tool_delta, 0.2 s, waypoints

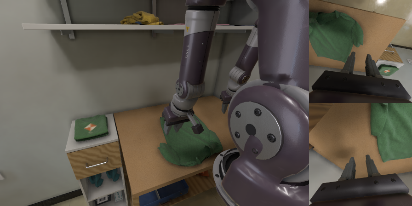R 391 381 661, 14 94 30, -99 14 2, 33. L 66 349 453, -14 93 35, -94 -1 -35, 33. Base. Camera 1322, 0 46 89, 100 0 0

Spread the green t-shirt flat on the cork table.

R507509514501510506500 L500500500500500500500 B500500500
